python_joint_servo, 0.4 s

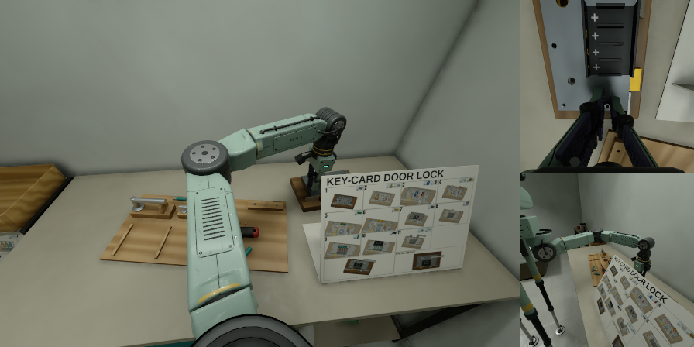R joints -17 96 90 86 -96 -91 16, 739 -257 838, 0 0 -100, -100 -9 0, 8. Torso joints 618. Base. Camera 239 -9 1355, 74 -8 -66, -10 -99 0
arm.servo_j([-0.288, 1.680, 1.566, 1.497, -1.679, -1.580, 0.274])
arm.gripper.move(0.008)
torso.move(0.618)
base.move(0.000, 0.000, 0.000)

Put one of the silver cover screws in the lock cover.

arm.servo_j([-0.289, 1.678, 1.568, 1.500, -1.677, -1.577, 0.272])
arm.gripper.move(0.015)
